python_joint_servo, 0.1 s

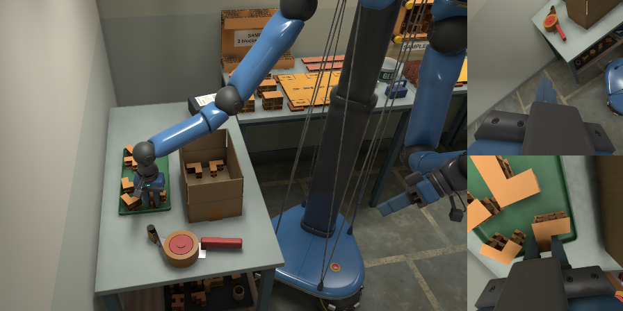R joints 34 34 44 0 -79 121, 529 -515 34, 0 0 -100, -42 91 0, 23. L joints 19 12 122 54 -112 -93, 506 188 337, 36 -67 -65, -85 5 -52, 0. Torso joints 789. Base. Camera 1234 98 1048, -69 -30 -66, -43 90 3
right.servo_j([0.588, 0.602, 0.775, -0.002, -1.377, 2.118])
right.gripper.move(0.023)
left.servo_j([0.340, 0.217, 2.127, 0.945, -1.953, -1.623])
left.gripper.move(0.000)
torso.move(0.789)
base.move(0.000, 0.000, 0.000)

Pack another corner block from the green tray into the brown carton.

right.servo_j([0.587, 0.594, 0.806, -0.002, -1.401, 2.118])
right.gripper.move(0.020)
